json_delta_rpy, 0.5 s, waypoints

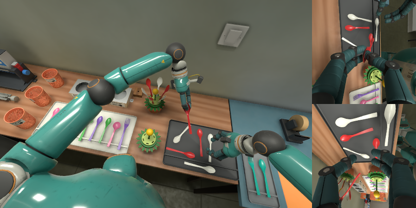R 344 -311 1002, 19 29 -94, -98 14 -15, 31, tips 0 -25 145, 12 23 147, -12 24 147. L 458 -166 1076, -35 -41 -84, -93 4 37, 0, tips 0 6 144, 12 -4 146, -12 -3 146. Base. Camera 105 -93 1588, 54 10 -84, 25 -97 5

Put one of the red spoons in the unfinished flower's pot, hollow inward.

{"right": {"position": {"x": -36.9, "y": -0.2, "z": -37.9}, "rotation": {"roll": -8.8, "pitch": 5.4, "yaw": 2.8}, "thumb": {"thumb_x": 0.0, "thumb_y": -0.1, "thumb_z": 0.0}, "index": {"index_x": 0.0, "index_y": 0.1, "index_z": -0.1}, "middle": {"middle_x": 0.0, "middle_y": 0.1, "middle_z": -0.1}}, "left": {"position": {"x": -30.3, "y": 28.7, "z": 10.0}, "rotation": {"roll": 10.6, "pitch": -11.2, "yaw": -31.4}, "thumb": {"thumb_x": 0.0, "thumb_y": -20.6, "thumb_z": -12.6}, "index": {"index_x": 0.0, "index_y": 19.6, "index_z": -10.0}, "middle": {"middle_x": 0.0, "middle_y": 17.8, "middle_z": -9.9}}}
